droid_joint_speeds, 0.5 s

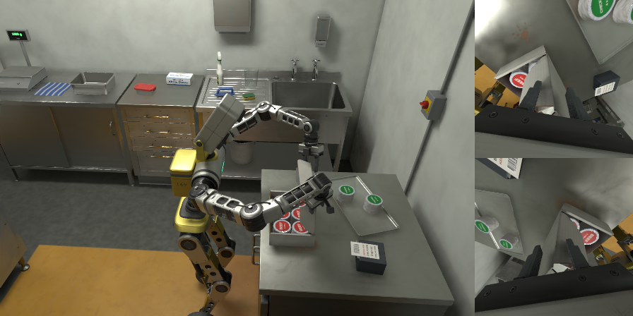R joints 110 40 -94 72 -63 88 86, 536 -191 244, 6 34 -94, -77 -58 -26, 48. L joints 117 26 -106 73 124 -77 -84, 532 81 242, 8 -33 -94, 78 -56 26, 48. Torso joints 439. Base. Camera 301 -1320 1308, -7 81 -59, 100 9 0

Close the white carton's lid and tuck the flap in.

[-0.02, 0.43, -0.03, 0.84, -0.08, -0.23, 0.35, 0.57, 0.10, 0.32, -0.11, 0.82, -0.12, 0.32, 0.39, 0.56, -0.003, 0.000, 0.000, 0.000]
